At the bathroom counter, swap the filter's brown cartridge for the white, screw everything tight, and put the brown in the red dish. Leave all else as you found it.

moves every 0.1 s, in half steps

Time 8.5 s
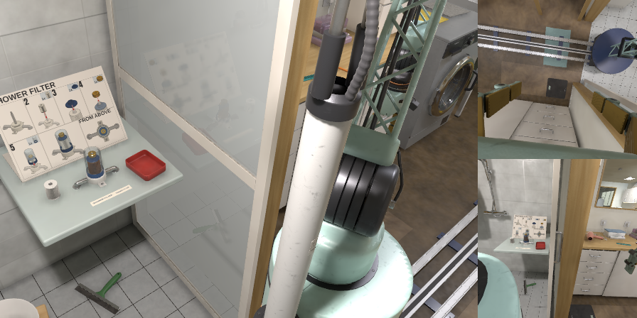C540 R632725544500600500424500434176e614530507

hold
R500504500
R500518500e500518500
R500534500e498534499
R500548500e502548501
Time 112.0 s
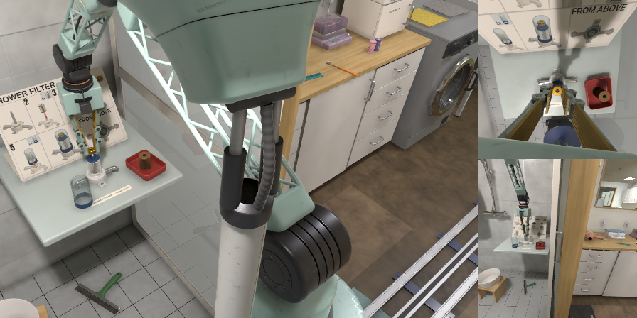C540 R391742543500600500586500551023e448575480

hold
R502500501500500500500
hold
hold
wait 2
R499502502
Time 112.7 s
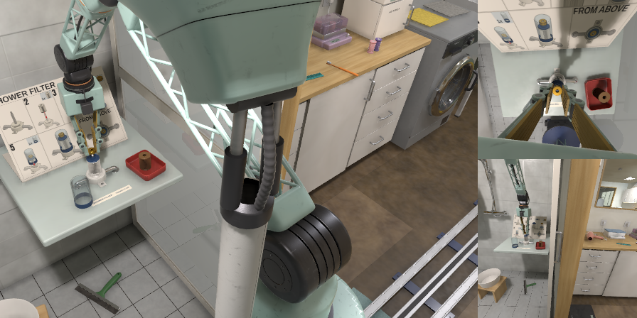C540 R392742543500600500586500552023e448575480

R499506502
R499508502
R500508500
R500506500
R500506500
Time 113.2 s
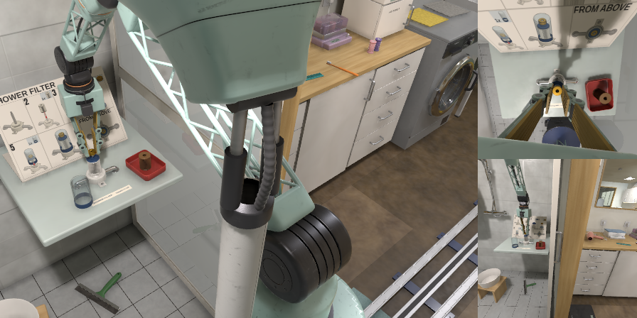C540 R391744543500600500586500552023e447576481

R500508500
R500508500
R500506500
R500500500
hold
hold
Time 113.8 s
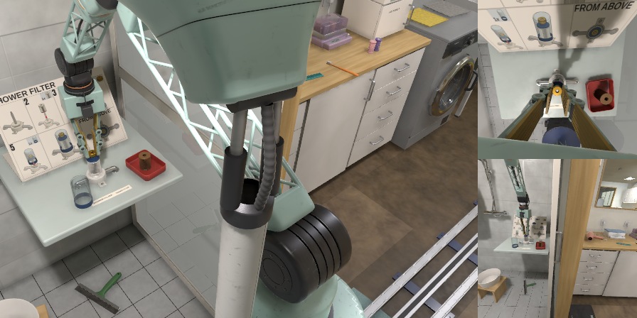C540 R391745543500600500586500551023e447577481

hold
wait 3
R500502500500506500500
R500502500500534500500
R500502500500566500500
R500502500500582500500
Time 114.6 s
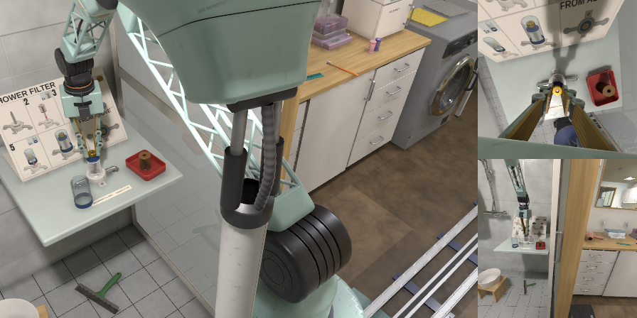C540 R391745543500600500596500529023e447577481

R500502500500584500500
R500502500500584500500
R500502500500584500500
R497502501500584500500
R497502501500584500500
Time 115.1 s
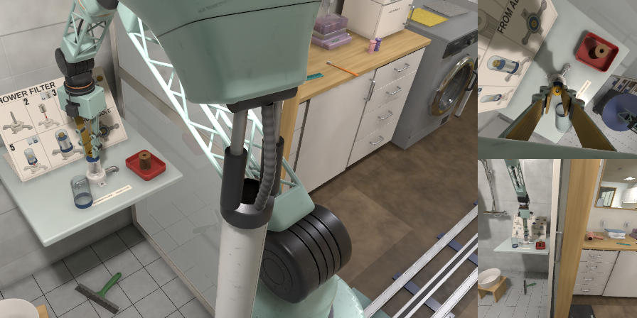C540 R392745543500600500592500460023e447577481

R497502501500582500500
R497502501502584501500
R497502501502584501500
R497502501500584500500
R497502501499582502500
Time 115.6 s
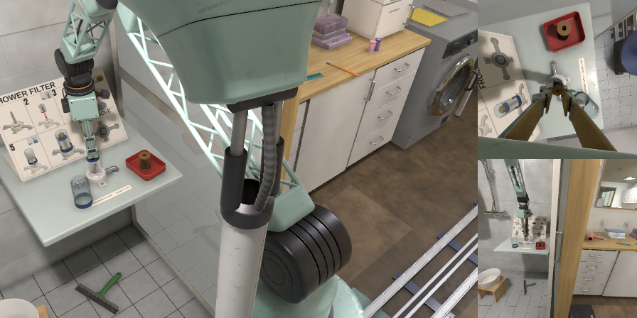C540 R392745543500600500537500407024e447577481

R496502502499582502500
R496502502502584501500
R496502502500584500500
R496502502502584501500
R496502502501582503500
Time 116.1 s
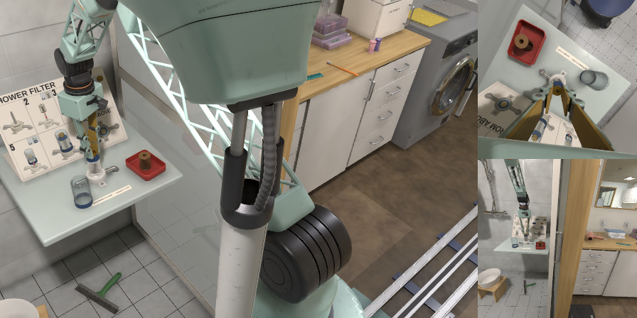C540 R392745542501600500454500411023e447577481

R496502502502582501500
R498502503502584501500
R498502503502584501500
R498502503501584503500
R498502503500584500500
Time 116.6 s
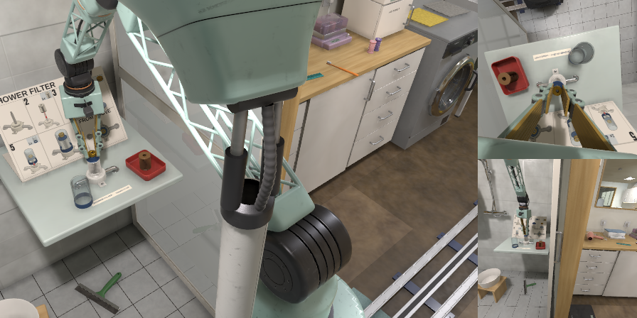C540 R392745542500600500405500470024e447577481

R498502503500582500500
R498502503502582501500
R498502503502584501500
R498502503502584501500
R500502504500584500500
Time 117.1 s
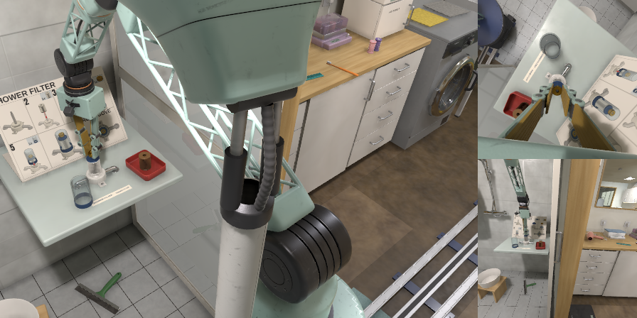C540 R391745542501600500408501538024e447577481

R500502504502584501500
R500502504502582501500
R501502503502582501500
R501502503502584501500
R501502503500584500500
